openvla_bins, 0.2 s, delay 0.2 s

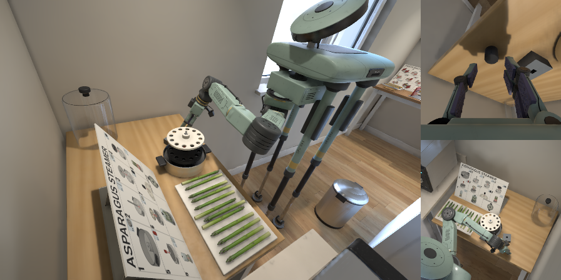R -121 -83 973, -53 65 55, -14 57 -81, 50. Base. Camera 1423, 12 -80 -59

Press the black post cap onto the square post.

127 134 132 128 129 129 106 128 128 128
